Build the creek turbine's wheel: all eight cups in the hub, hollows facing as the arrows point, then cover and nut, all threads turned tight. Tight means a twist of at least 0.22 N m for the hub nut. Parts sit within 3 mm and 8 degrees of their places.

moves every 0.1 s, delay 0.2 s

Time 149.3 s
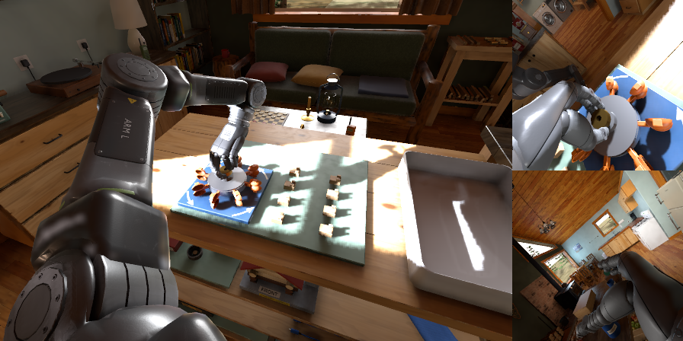C540 R620482218573509568568477430096t515488623i521606624m504606625r487607622l472604602e558502128 L471611385500600500560500580026t515472624i525431626m506432625r490458556l478458551e442539348 E549538

hold
hold
hold
L500499499500500500500
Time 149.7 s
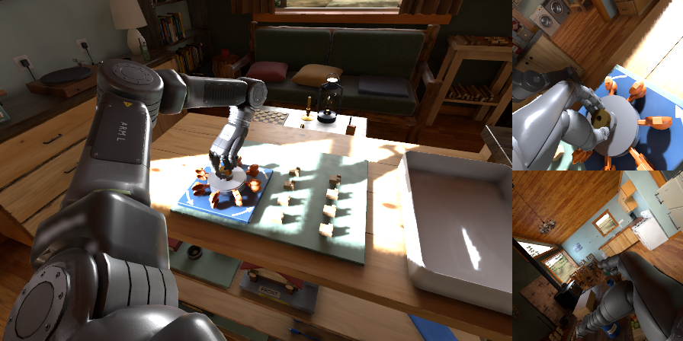C540 R620482218573509568568477430096t515488623i521606624m504606625r487607622l472604602e557501128 L470610385500600500561500579026t515472624i525431626m506432625r490458556l478458551e441539348 E549538

hold
hold
hold
L500499499500500500500
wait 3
L499499500501492501500t504476492i497515496m499510496e501496499
L498499501501482501500t501491498i499506499m500504499
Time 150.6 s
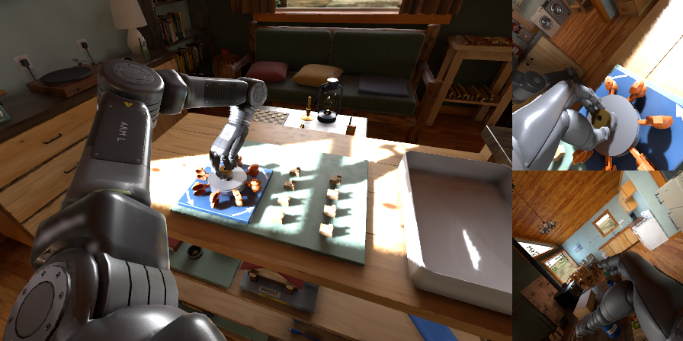C540 R619482218573509568568477430096t515488623i521606624m504606625r487607622l472604602e558501128 L471610384501600499562500579026t516472624i525431626m506433625r490458556l478458551e442540348 E549538

L498499501501467501500t500501500i500499500m500499500e500495498
L498499501501455500500t501501500i500499500
L498499501501449500500t502501500i500497500m500498500
L498500500500447500500t502501500i500497500m500498500
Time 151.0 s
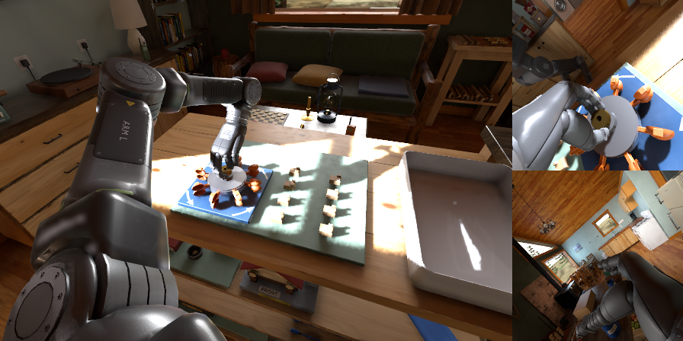C540 R620482218573509568568477430096t515488623i521606624m504606625r487607622l472604602e557501128 L470610385500600501523499597030t514475624i525430626m506431625r490458556l478458551e441538348 E549538

L499499500500448500500t501504500i500496500m500496500r500500501l500500501
L500499500500448500500t500504500i499498500r500500503l500501504
L500499499500449500500t499503500m500498499r500501504l501503504
L500499499500449500500i499501500r500502507l500501504
